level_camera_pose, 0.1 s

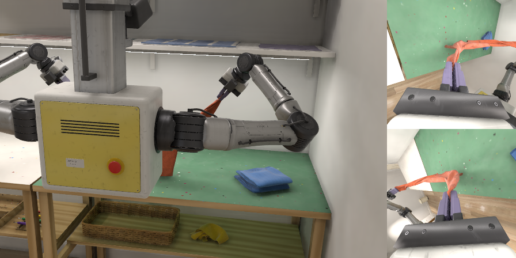R 119 307 1477, -53 77 36, 77 61 -17, 3. L -507 308 1570, 61 77 19, 78 -54 -32, 4. Base. Camera 1456, 1 29 96, 100 -3 0
R530577619447577536577561483003 L373577642561577519578446468004 B500500500

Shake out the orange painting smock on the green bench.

R530577619447577536577561484000 L373577642561577519578446468006
